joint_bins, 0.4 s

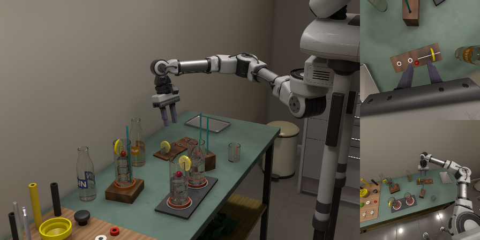R joints 38 97 -89 84 -70 98 -117, 765 61 982, -24 8 -97, 27 96 1, 36. Torso joints 653. Base. Camera -78 1536 1701, 44 -81 -39, -88 -47 -1

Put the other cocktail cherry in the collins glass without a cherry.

129 119 120 115 118 124 112 83 128 128 128 128
